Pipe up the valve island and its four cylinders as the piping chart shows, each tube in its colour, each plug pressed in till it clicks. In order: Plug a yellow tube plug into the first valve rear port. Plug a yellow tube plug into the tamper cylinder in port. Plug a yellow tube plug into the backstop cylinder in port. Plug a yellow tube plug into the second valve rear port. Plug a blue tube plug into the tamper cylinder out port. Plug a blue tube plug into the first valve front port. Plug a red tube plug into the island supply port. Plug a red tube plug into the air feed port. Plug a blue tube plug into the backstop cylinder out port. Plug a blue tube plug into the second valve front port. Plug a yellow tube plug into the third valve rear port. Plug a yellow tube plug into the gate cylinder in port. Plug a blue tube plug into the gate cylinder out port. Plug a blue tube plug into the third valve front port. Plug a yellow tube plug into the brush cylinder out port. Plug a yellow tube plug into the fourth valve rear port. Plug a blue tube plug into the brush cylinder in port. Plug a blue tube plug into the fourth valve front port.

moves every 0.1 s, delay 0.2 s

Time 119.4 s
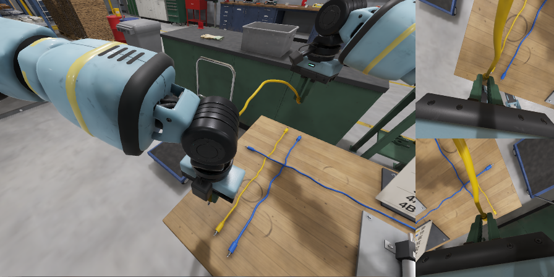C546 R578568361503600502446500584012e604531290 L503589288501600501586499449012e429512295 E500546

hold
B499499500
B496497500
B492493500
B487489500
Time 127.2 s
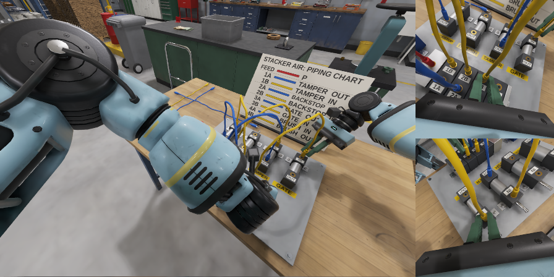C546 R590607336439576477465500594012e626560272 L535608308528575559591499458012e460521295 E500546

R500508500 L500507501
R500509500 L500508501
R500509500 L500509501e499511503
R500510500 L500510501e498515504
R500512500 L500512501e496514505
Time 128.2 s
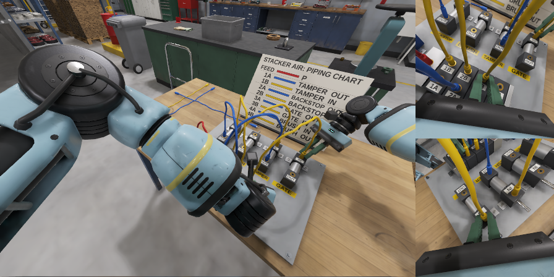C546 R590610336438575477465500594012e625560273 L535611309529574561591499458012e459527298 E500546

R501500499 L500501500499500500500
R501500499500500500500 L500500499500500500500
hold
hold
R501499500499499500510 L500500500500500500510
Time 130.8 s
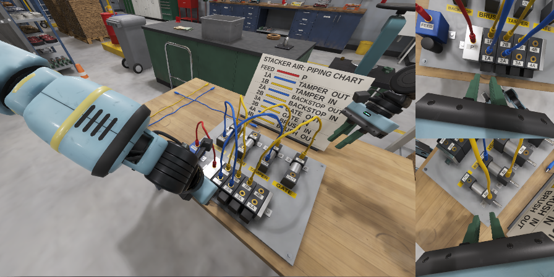C546 R605591333462592492481500598022e635548261 L499606302525594524571499429022e422509293 E500546

R501495497501505490500 L467499519492512511500
R500496497500505490500 L469499518492512511500
R499497498501504491500 L471499517493510510500
R499498499501504492500 L474499516495509509500
R499498498500503494500 L479499514496508508500
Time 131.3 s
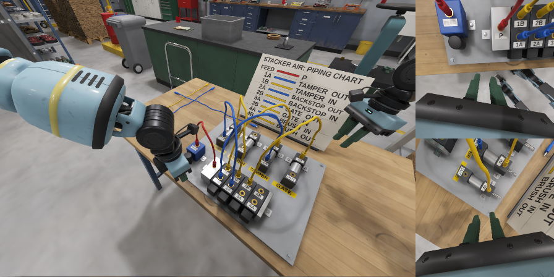C546 R606588331480598498491500600022e637545259 L480605312509599505554499416022e410513290 E500546

R499498499500502495500 L484500511497506507500
L491500506
R500500500 L497500502500501501500e503497500
L500500501
hold
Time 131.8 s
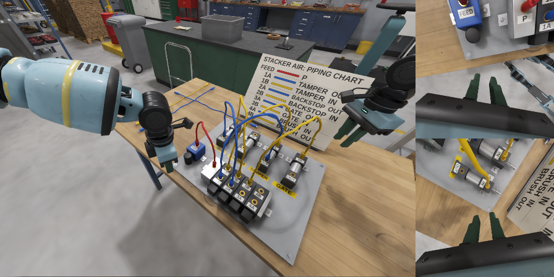C546 R606587331491600500496500600022e636544259 L470605319497600497544499410022e409515291 E500546

hold
hold
B502501499
B506505496
B513510492
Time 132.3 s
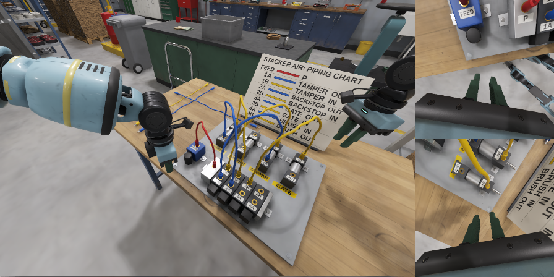C546 R606587331490600500496500600022e637545259 L470605319497600498543499410022e410514291 E500546

B520514488
B527518485
B532523481
B537526478
B541529475
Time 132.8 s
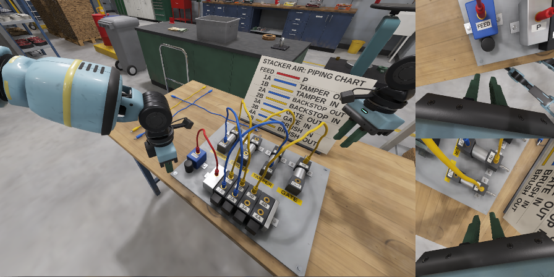C546 R606587331490600500496500600022e637545259 L470605319497600498543499410022e410514289 E500546

B545531473
B548533471
B550534471
B551535470
B551535470
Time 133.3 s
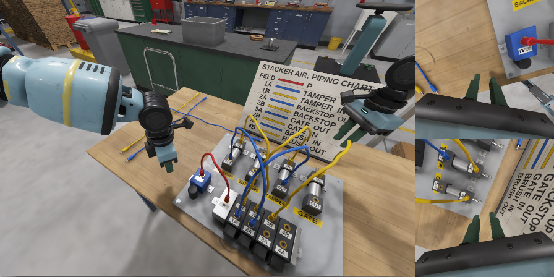C546 R606587331490600500496500600022e638545258 L470605319497600498543499410022e411514287 E500546

B549534470
B547532472
B544531473
B540528476
B536525478
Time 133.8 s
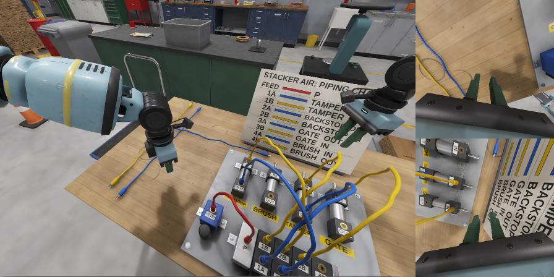C546 R606587331490600500496500600022e638545258 L470605319497600498543499410022e411514287 E500546

B531522481
B525518485
B519513489
B512508493
B505504497
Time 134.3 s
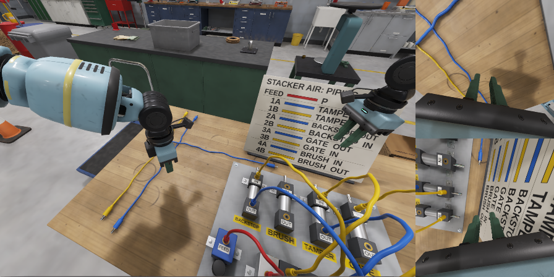C546 R606587331491600499496500600022e637544258 L470605319497600497543499410022e411514289 E500546

hold
hold
hold
hold
R494503501500501497512 L494501507499503503512
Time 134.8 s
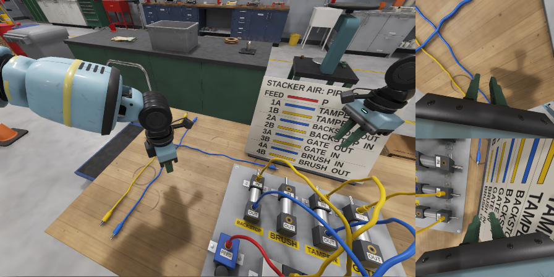C546 R606587331490600500496500600022e636545260 L470605319497600498543499410022e410514291 E500546

R488505500500502493500 L489501514497506506500
R483508501500503491500 L484501521496508509500
R481510501500504489500 L481501525496510511500e510516509
R478511501500504487500 L479502527496511512500
R477510501500504487500 L478502528497511513500
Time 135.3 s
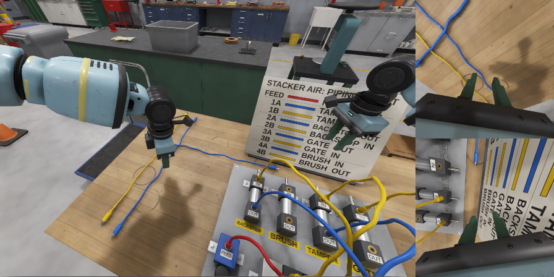C546 R600590331501600500500500600034e635545262 L464605327486599494534499406034e413516293 E500546

R477511501500504487500 L479501529498511513500
R477512500499504487500 L480501528498511513500e515516508
R477512500499504487500e478498524 L479501528498512514500
R477511500499504487500e476491524 L480502528499512514500e516515506
R477510500499504487500e472487525 L481501527500511514500e514517505
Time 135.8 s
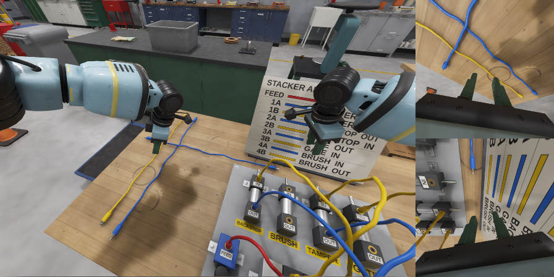C546 R587596331526597498508500600034e626546274 L453606342462592494513499401034e420524297 E500546

R476511499498504487500e468486525 L481501527501511513500e514513505
R476512499498503487500e465486525 L482501528501512513500e515512503
R476513499498503487500e461487524 L483501528502512514500e513516503
R477514499498503488500e458489522 L483504526502511513500e511516503
R478515499498503488500e457492520 L484506525503511512500e509517502
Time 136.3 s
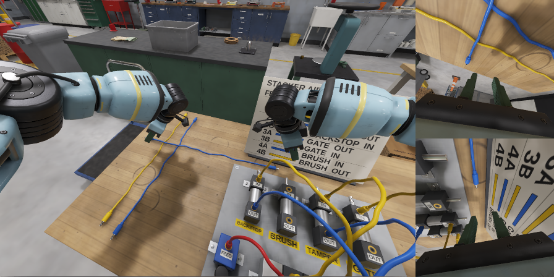C546 R574602331549587493514500599034e609540288 L442607357439579505491499400034e429532300 E500546

R481517499498503490500e460499516 L487509522503510511500e506520501
R484518499499502492500e467506511 L490511518503508508500e504521502
R490520499499501495500 L494515511502505505500e502520500
R495516500499501497500 L497514506501503503500
R499510499 L499509503
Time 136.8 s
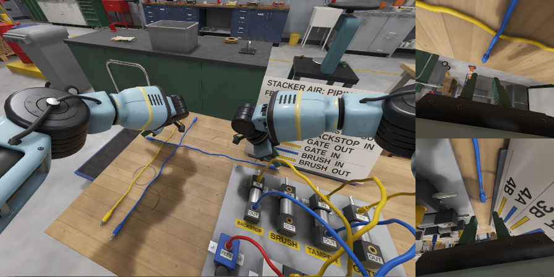C546 R564612331565575487520500598034e588538298 L435612369427566519475500403034e434543301 E500546

R500503499
hold
hold
hold
hold
R500505501500500500484 L501505500501501500488
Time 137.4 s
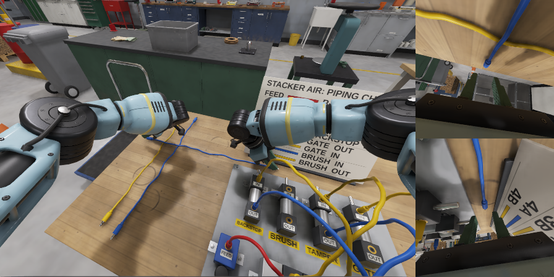C546 R563615331566574486520500598034e584542299 L434615370426564520473500404034e435547301 E500546

R500509502 L502511500501502500500
R501511503 L502513500500502500500
R501510503501499501500 L502512500500502500500
R500510501 L501511500
R500510500 L500510500
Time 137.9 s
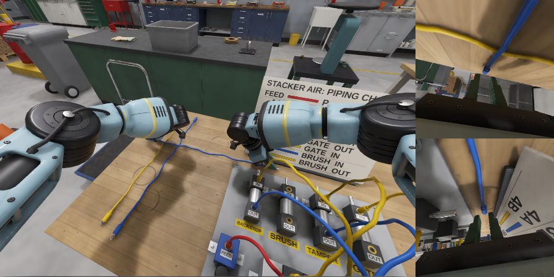C546 R563619332566574486520500598018e583544299 L435619370427564523471500404022e435549301 E500546

R500508500 L500507500e499509499
R500504501 L500504500e498508499
Le499504500
R500500500
hold
